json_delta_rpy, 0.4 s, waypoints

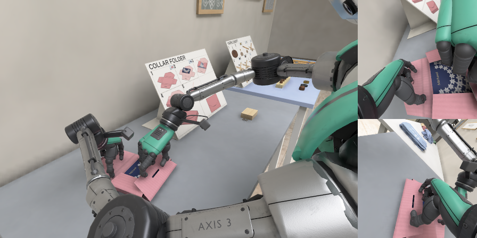R 486 85 856, 11 11 -99, 5 99 11, 37, tips 14 11 113, 15 83 115, 6 44 74, -10 41 66, -22 39 60. L 618 116 834, -5 -3 -100, -53 85 0, 47, tips 12 -4 123, 15 -89 124, 6 -43 74, -10 -40 66, -22 -39 59. Base. Camera 134 457 1289, 51 -73 -46, -81 -58 1

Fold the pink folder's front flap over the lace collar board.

{"right": {"position": {"x": -3.7, "y": 1.4, "z": -2.6}, "rotation": {"roll": 4.8, "pitch": 1.3, "yaw": -9.6}, "index": {"index_x": -0.2, "index_y": 0.7, "index_z": 0.3}, "middle": {"middle_x": 0.0, "middle_y": 0.0, "middle_z": -0.1}, "ring": {"ring_x": 0.3, "ring_y": -0.1, "ring_z": -0.1}, "little": {"little_x": 0.4, "little_y": 0.2, "little_z": 0.1}}, "left": {"position": {"x": -0.3, "y": 0.5, "z": -7.5}, "rotation": {"roll": -0.1, "pitch": 0.3, "yaw": -0.2}, "grip": 0.33, "thumb": {"thumb_x": -1.0, "thumb_y": -4.0, "thumb_z": 0.0}, "index": {"index_x": 0.8, "index_y": 1.7, "index_z": -0.2}, "middle": {"middle_x": 0.0, "middle_y": 0.0, "middle_z": -0.1}, "ring": {"ring_x": -0.1, "ring_y": -0.2, "ring_z": 0.3}, "little": {"little_x": 0.3, "little_y": 0.0, "little_z": -0.2}}, "base": {"forward": 0.0, "left": 0.1, "turn_left": 0.0}}
